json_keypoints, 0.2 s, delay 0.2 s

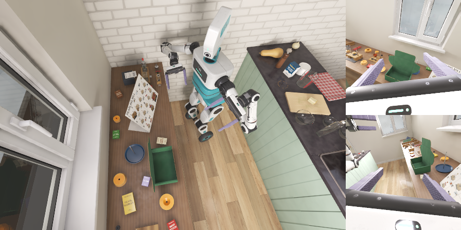R 359 37 330, 29 92 -27, 86 -37 -34, 128. L 344 471 502, 97 6 -22, 13 -95 29, 128. Base. Camera 737 770 1306, -21 -45 -87, -91 42 0
{"right": {"points": [323.6, -73.4, 362.1, 294.8, 64.5, 355.1, 422.7, 9.2, 305.1]}, "left": {"points": [227.3, 462.9, 528.3, 353.5, 400.4, 523.5, 334.6, 540.7, 480.3]}, "base": [0.0, 0.0, 0.000]}

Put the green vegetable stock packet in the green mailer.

{"right": {"points": [320.9, -79.5, 380.4, 299.9, 59.7, 372.0, 423.8, -3.4, 321.1]}, "left": {"points": [227.3, 462.9, 529.4, 353.6, 400.4, 524.6, 334.7, 540.7, 481.5]}}
